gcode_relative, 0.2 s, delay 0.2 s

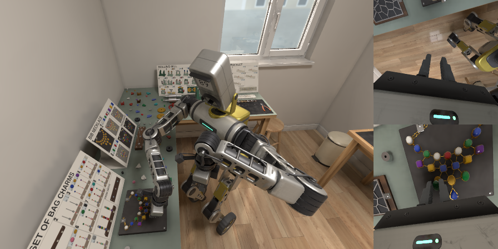R 503 57 52, 29 -19 -94, -56 -83 0, 16. L 340 212 318, 0 -1 -100, -87 -49 1, 24. Base. Camera 601 447 877, -49 -61 -63, -78 63 -1

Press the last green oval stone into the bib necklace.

T1 G91 G1 X0.9 Y-0.2 Z-0.1 A0.1 B-0.2 C-0.3 S7.2
